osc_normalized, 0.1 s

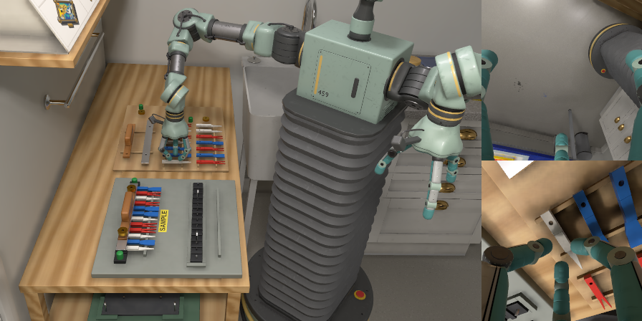R 312 -458 852, 0 0 -100, -94 33 0, 24, tips 0 -21 146, 18 10 146, -17 10 147. L 511 366 1260, 0 0 -100, 0 -100 0, 142, tips 0 82 147, 71 -41 147, -71 -41 147. Base. Camera 1352 494 1818, -69 -45 -57, -59 81 7

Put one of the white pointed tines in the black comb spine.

[0.003, 0.002, -0.035, 0.000, 0.000, 0.000, 0.65, 0.000, 0.000, 0.000, 0.000, 0.000, 0.000, 0.000, 0.000, 0.000, 0.000, 0.000, 0.000, 0.000, 0.000, 0.000, -1.00, 0.000, 0.000, 0.000, 0.000, 0.000, 0.000, 0.000, 0.000, 0.000, 0.000, 0.000, 0.000]
